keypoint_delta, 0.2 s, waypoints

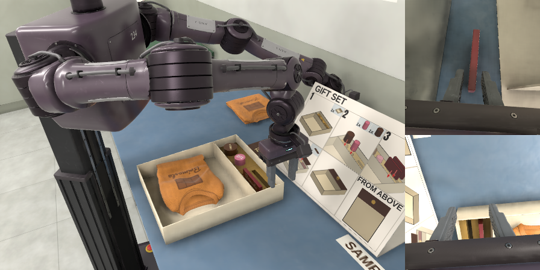R 151 564 649, 0 100 0, -93 0 -37, 50. L 438 659 905, 26 76 -59, -92 3 -38, 27. Base. Camera 706, -5 54 84, 100 9 0

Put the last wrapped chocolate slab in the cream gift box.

R501500497500499501500499501 L500500500505500502496500499 B500500500
